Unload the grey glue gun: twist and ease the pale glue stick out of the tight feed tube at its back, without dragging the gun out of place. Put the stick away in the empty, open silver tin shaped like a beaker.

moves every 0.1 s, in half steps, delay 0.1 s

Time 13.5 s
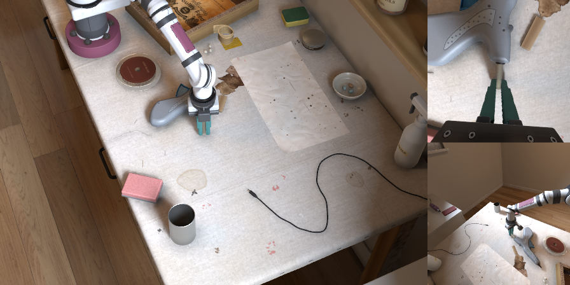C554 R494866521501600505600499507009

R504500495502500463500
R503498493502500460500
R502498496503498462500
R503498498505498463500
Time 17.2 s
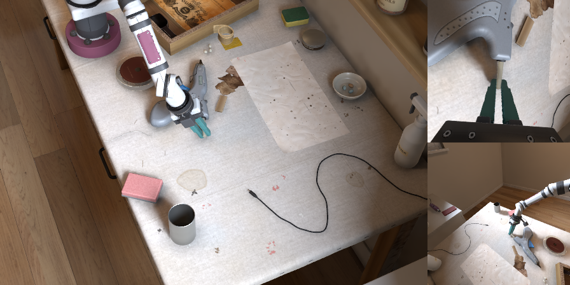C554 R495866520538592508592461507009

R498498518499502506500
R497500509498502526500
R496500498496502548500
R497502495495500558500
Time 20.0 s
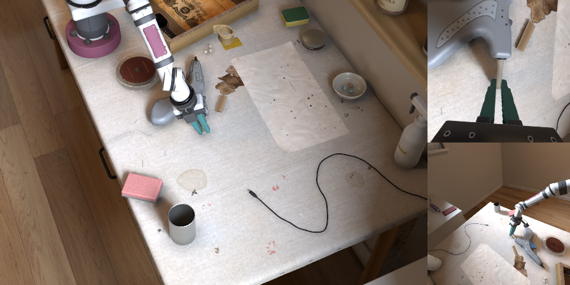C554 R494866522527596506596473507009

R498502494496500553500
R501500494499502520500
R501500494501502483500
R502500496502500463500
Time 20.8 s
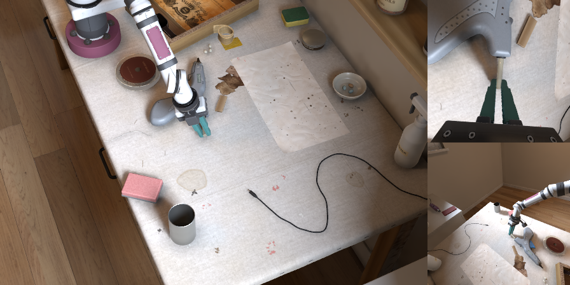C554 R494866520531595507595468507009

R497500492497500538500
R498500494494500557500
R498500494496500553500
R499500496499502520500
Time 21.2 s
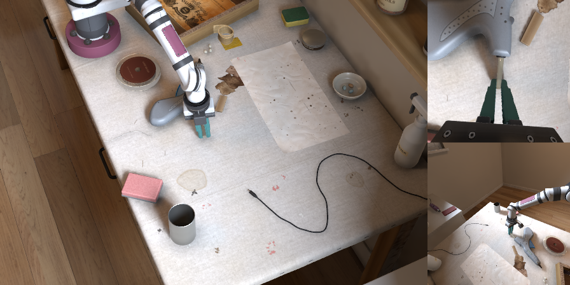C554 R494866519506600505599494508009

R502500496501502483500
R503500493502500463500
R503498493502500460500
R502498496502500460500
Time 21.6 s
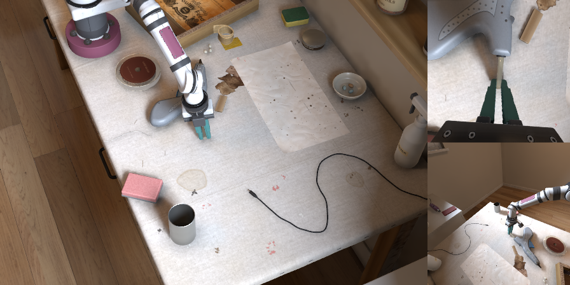C554 R494866517521598506597479507009

R503498498503498462500
R502500499503498476500
hold
R500500500
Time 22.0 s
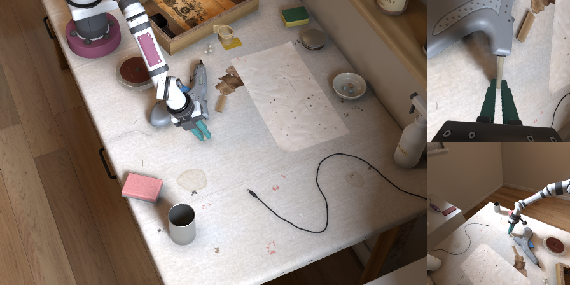C554 R495866517538592508592461507009

hold
hold
R500498507
R498498516
R498498518
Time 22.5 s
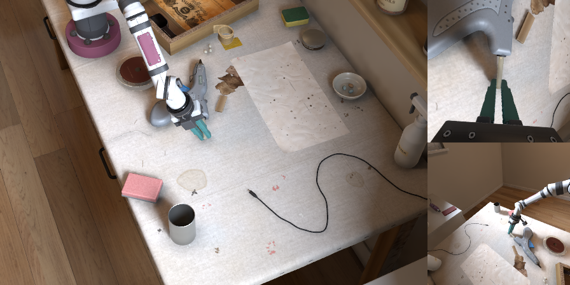C554 R495866518538592508592461507009

R497500514501502504500
R497500507498502526500
R494500499496502548500
R497502495495500558500
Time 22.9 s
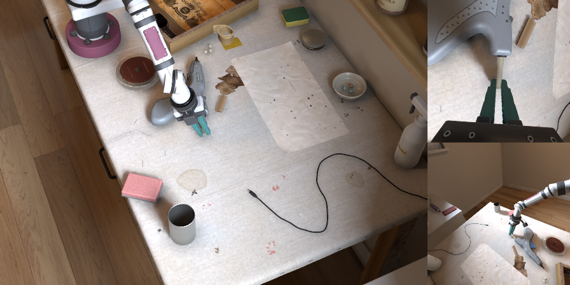C554 R494866521526596507596473507009

R499502496496500553500
R500500493498502518500
R503500493500502481500
R504500495502500463500
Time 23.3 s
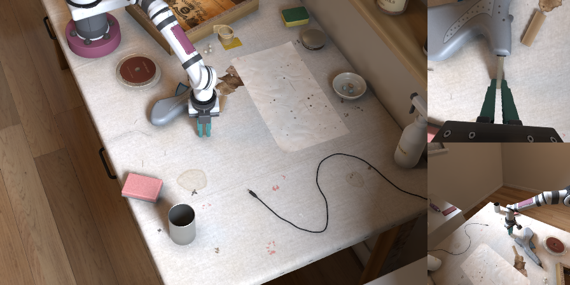C554 R494866519503600505600496507009

R502498496502498460500
R501498494504498459500
R501498494504500466500
R500498493499500503500
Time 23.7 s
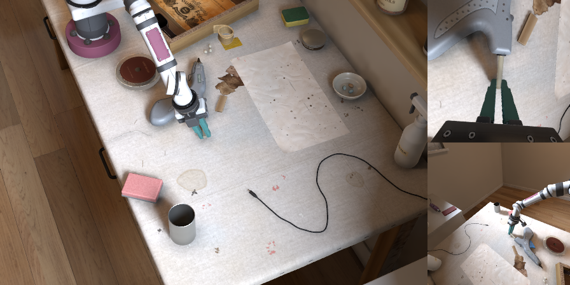C554 R494866518532594507594468507009

R496500493496500541500
R496502493495500558500
R498502494496502553500
R501500494498502518500
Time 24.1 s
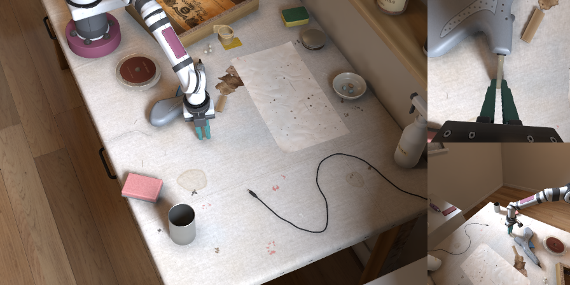C554 R494866517505600506599494508009

R501500494501502483500
R501500494503500465500
R504498495502500460500
R504498495502500460500
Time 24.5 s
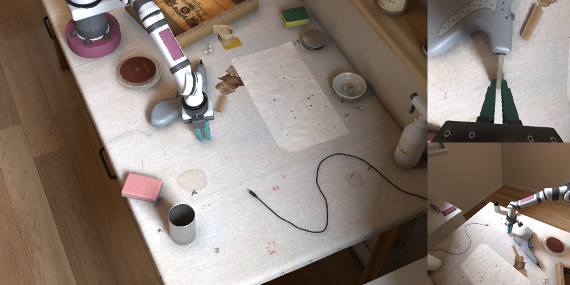C554 R494866516518598506598482507009

R502498499503498462500
R500498507503498476500
R501498516
R499498520500500500500
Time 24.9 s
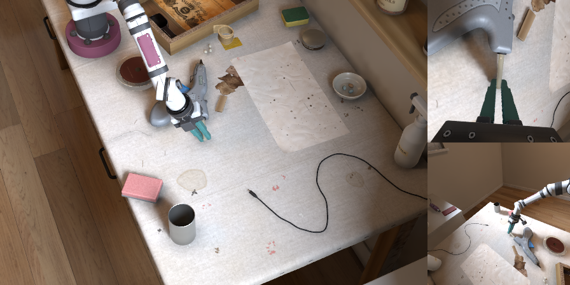C554 R495866517539592508592461507009

R497498517499502506500
R496500508498502526500
R497502499498500547500
R498502494495500558500
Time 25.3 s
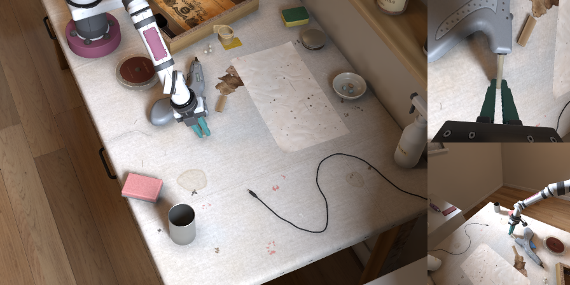C554 R494866519527596506596473507009

R498502494495500554500
R500500493498502518500
R501500494501502483500
R502500496503500465500
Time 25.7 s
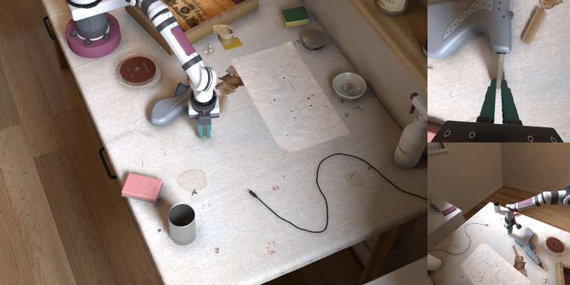C554 R494866518503600505600496507009

R504500495502500460500
R504498495504500459500
R501498494502498467500
R498498494499500503500
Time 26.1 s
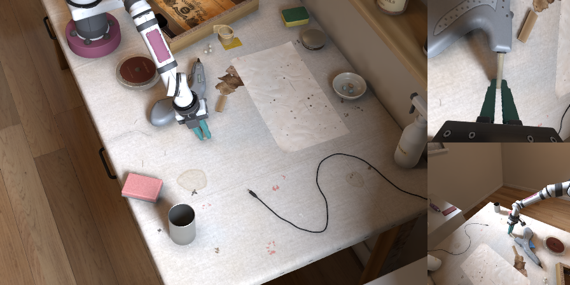C554 R495866517531595507595468507009

R496500493497502538500
R497500492494500557500
R498502494495500554500
R501500494499502520500
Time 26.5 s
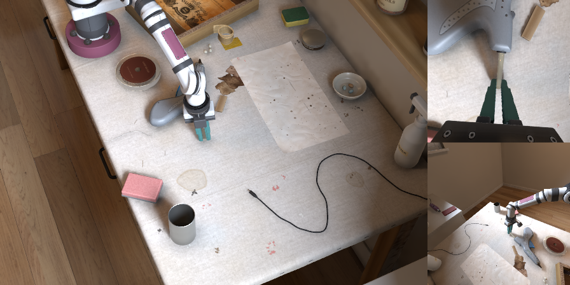C554 R494866516506600505599494508009

R501500494501502483500
R503498493502500463500
R502498496502500460500
R502498496502500460500
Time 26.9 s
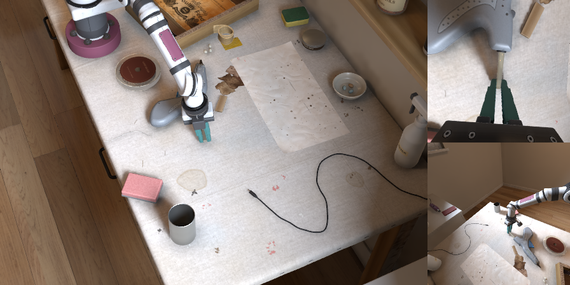C554 R495866515518598506598482507009

R503500498505500463500
R502498506503498476500
R501498516
R499498520
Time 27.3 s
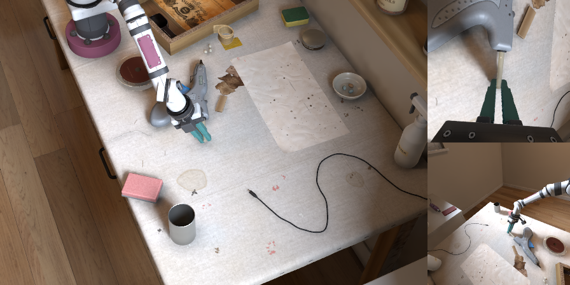C554 R495866516539592507592461507009

R497500517501500504500
R496500508498502526500
R496500498496502548500
R497502495496500560500
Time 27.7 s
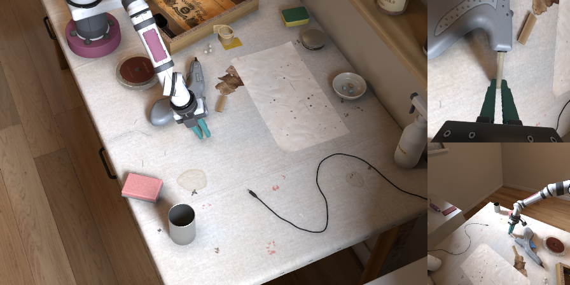C554 R494866518527596506596473507009

R498502494498500554500
R501500494498502518500
R501500494500502481500
R501500494502502463500
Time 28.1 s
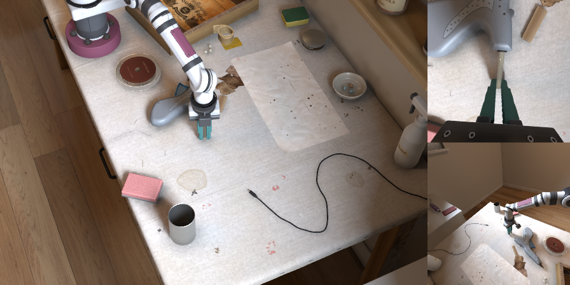C554 R494866517503600505600496507009

R504498495502500460500
R504498495502498460500
R502498496502498467500
R498500494499500503500
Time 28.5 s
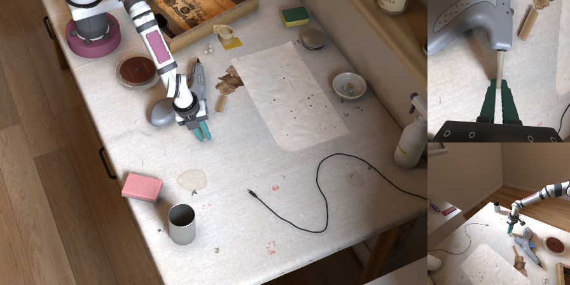C554 R495866516532595507594468507009

R496500493498502540500
R498500494495500558500
R498500494495500554500
R499500496498502518500
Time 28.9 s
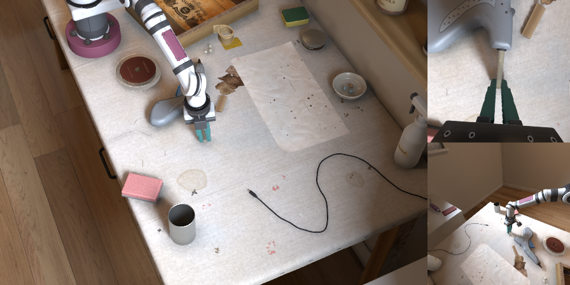C554 R494866515505600505599494508009

R501500494501502483500
R503500493503500465500
R503498493502500460500
R502498496504500459500
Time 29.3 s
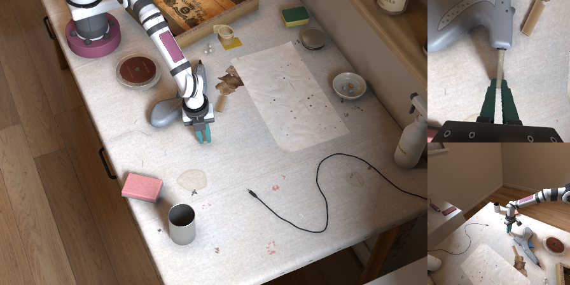C554 R495866514517598506598482507009

R503500498503498462500
R502500499503498476500
R500500500502500492500
hold
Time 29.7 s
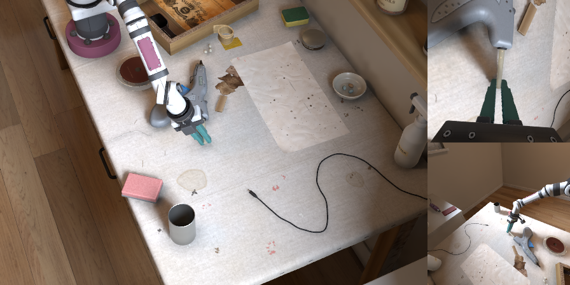C554 R495866513539592508592461507009

hold
R500498507
R498498516
R498498518
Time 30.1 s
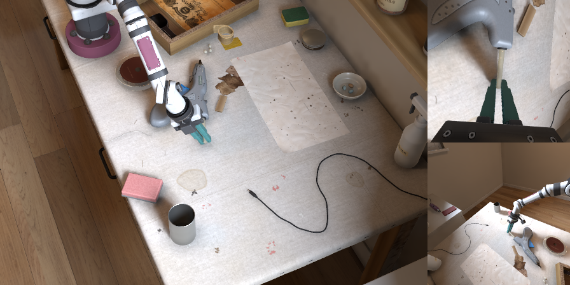C554 R495866515539592508592461507009

R497500517499500506500
R496500508498502526500
R496500498496502548500
R498502494495500558500
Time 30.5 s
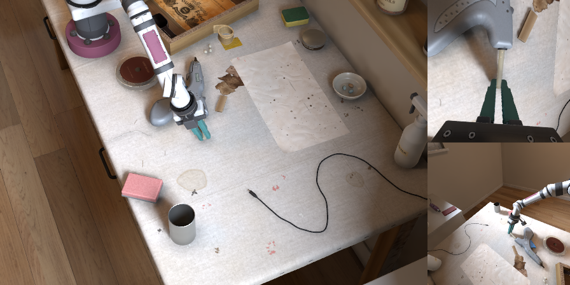C554 R494866517527596507596473507009

R498502494496500553500
R501500494499502520500
R501500494501502483500
R503500493502500463500
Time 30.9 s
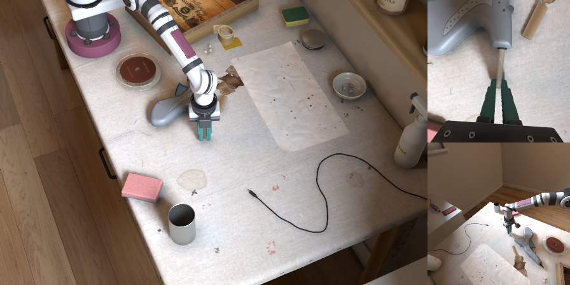C554 R494866516503600505600497507009

R504498495501500458500
R502498496502500460500
R501498494502500467500
R498500494501500502500
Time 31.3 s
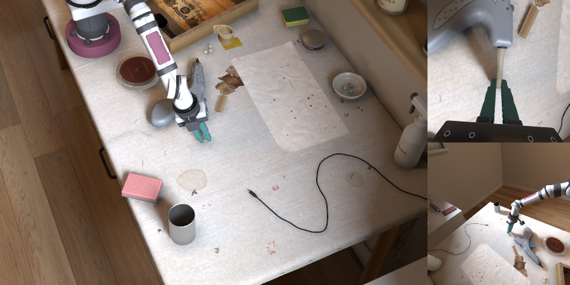C554 R495866515531595507595468507009

R496500493498500540500
R498500494495500558500
R498500494495500554500
R501500494498500518500
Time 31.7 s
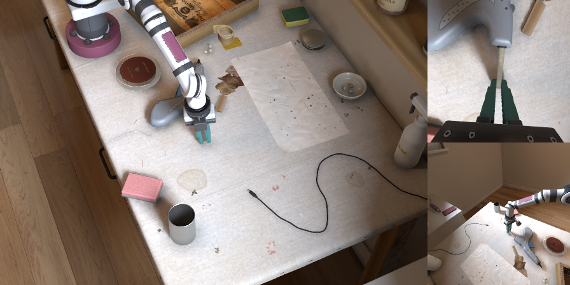C554 R494866514505600506600494508009

R501500494500502481500
R501500494502502463500
R501498494502500460500
R502498496503498462500
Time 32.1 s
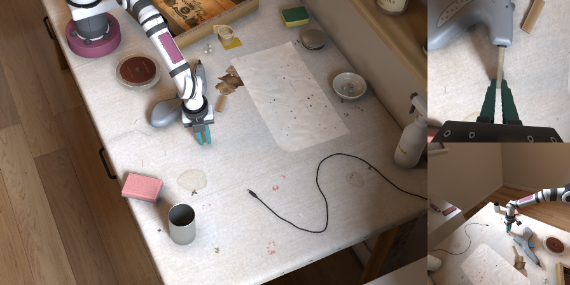C554 R495866513518598506598481507009

R503498498505498463500
R502500506503500476500
R500500514502500492500
R499498520
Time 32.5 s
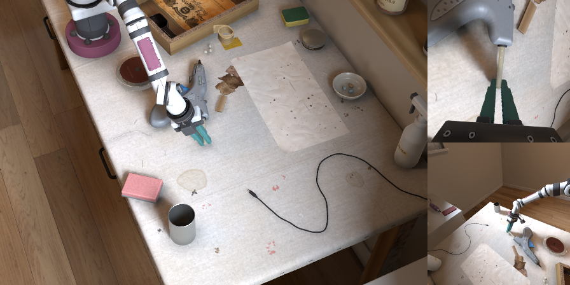C554 R495866513538592508592461507009

R498498518499500506500
R497500509498502526500
R496502498496502548500
R498502494495500558500
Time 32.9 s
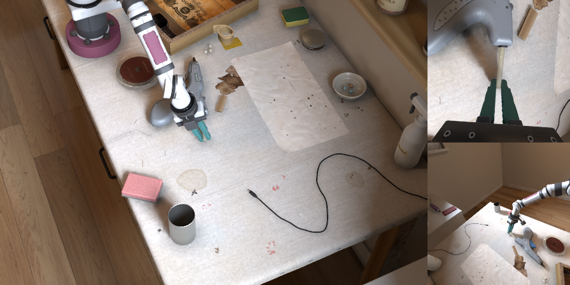C554 R495866516527596507596473507009

R498502494496500553500
R498500494498502518500
R501500494501502483500
R503500493503500465500
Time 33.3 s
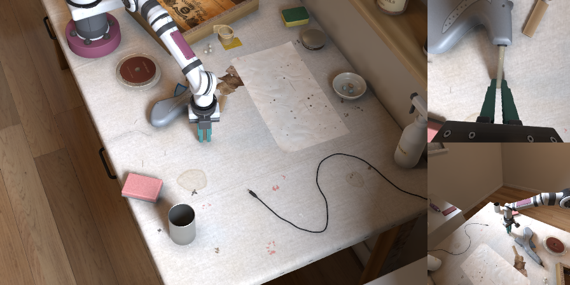C554 R494866515503600505600496507009

R503498493502498460500
R502498496502498460500
R502498496502500467500
R498500494501502502500
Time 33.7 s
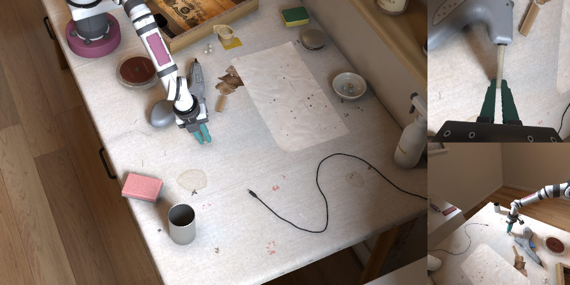C554 R495866514531595507595468507009

R497500492497502538500
R498500494494500557500
R498500494495500554500
R499502496499500520500
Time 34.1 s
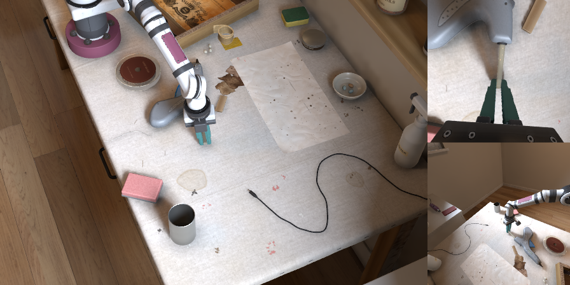C554 R494866513506600505599494508009

R502502496502502482500
R503498493502502463500
R501496494502500460500
R502498496502498460500
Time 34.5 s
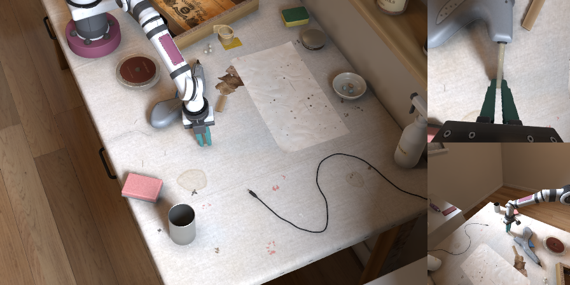C554 R495866512518598506598482507009

R502500496503498462500
R501500497503500476500
hold
hold
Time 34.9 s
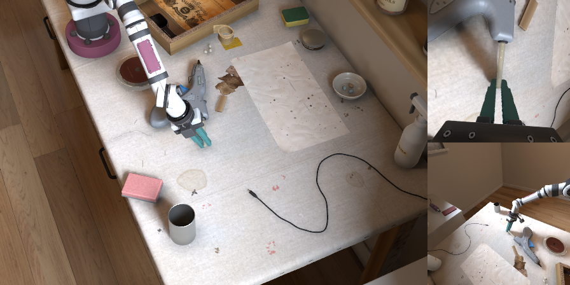C554 R495866511539592508592461507009

R502498506
R501498512
R499498513
R498500511501500504500
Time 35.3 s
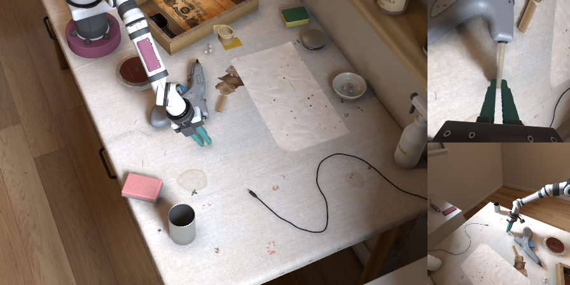C554 R495866513539592508592461507009

R496500505498500526500
R494500499496502548500
R497502495495500558500
R500502493495500554500
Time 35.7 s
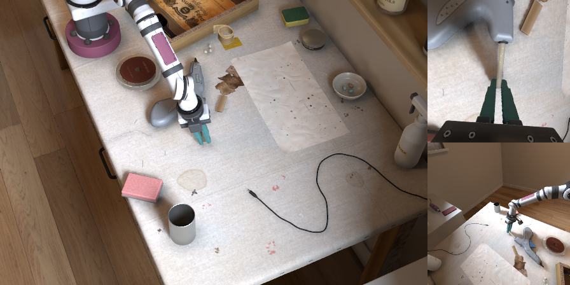C554 R494866513516599506598483507009

R501502494499500520500
R501500494501502483500
R503500493502500463500
R504498495502500460500
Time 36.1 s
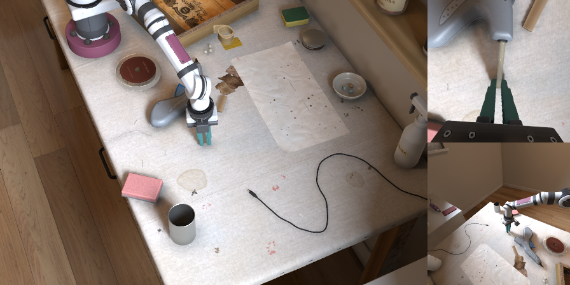C554 R495866512510599505599490507009

R502498496504500459500
R501498494503500465500
R498500494498500501500
R496500493495502539500
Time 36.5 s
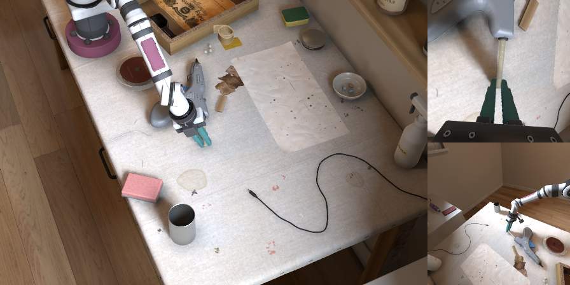C554 R495866511531595507595468507009

R497500492495502554500
R498500494496500553500
R501502497
R501502497502500492500
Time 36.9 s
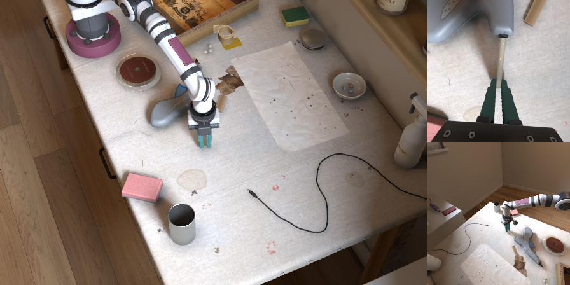C554 R495866510500600505600500507009

R502500496502500467500
R503498493502502460500
R501498494502500460500
R502498496504498459500
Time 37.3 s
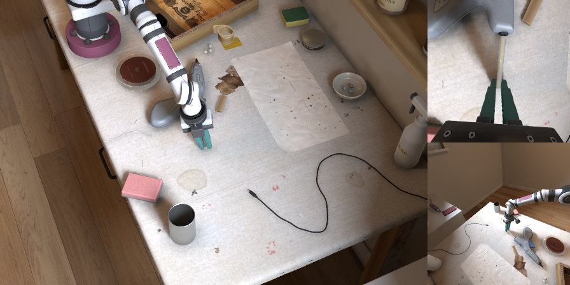C554 R495866509522597506597478507009

R503498498503500469500
R502500499
R500500500501500497500
R500500500
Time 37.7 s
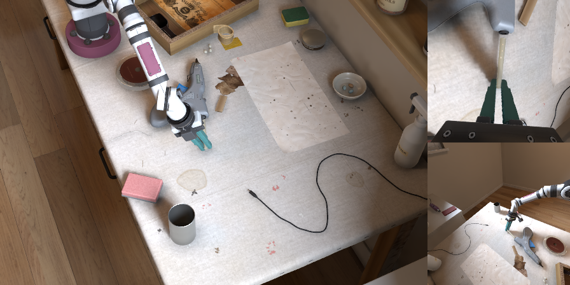C554 R495866509538592508592461507009

hold
R502490496
R502472489
R503448479496498498500
R502428470492498498500
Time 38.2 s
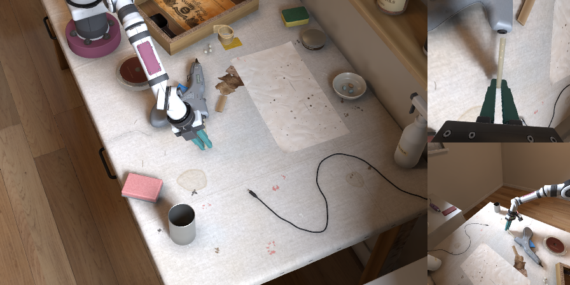C554 R496862507538592508592461507009

R496416447481500500500
R487412422469500501500
R482420400458502501500
R476432384447502504500
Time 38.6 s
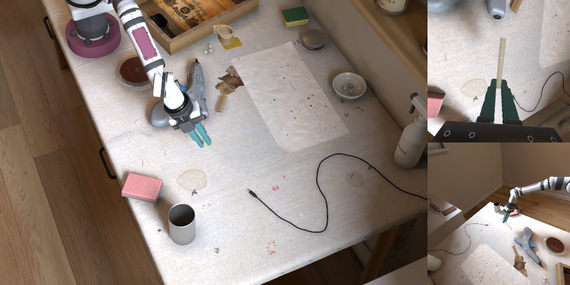C554 R495846496539592496592462513009

R474440378442502503500
R474442378439502502500
R475444382439502502500
R475442387439500502500
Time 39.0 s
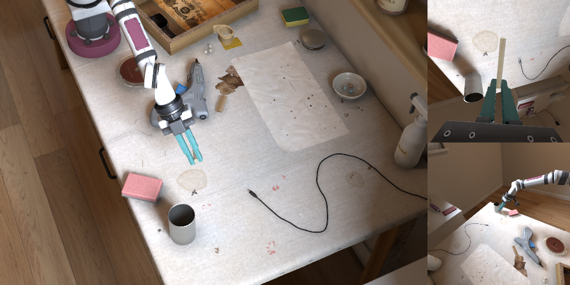C554 R489832471537584460592472526009

R478442397439500502500
R479442406439500502500
R481450421443498501500
R485460438449496503500
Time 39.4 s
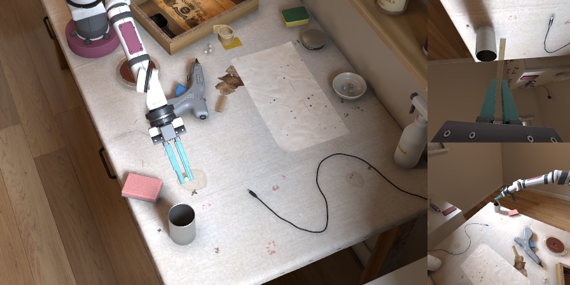C554 R484819449536560428593487535009

R487482456458498501500
R491512475471498500500
R495520489486498500500
hold
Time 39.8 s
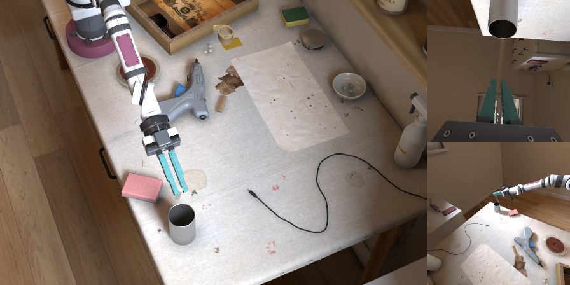C554 R482816439537536414592500540009

R499504498498500501500
hold
hold
R500504500
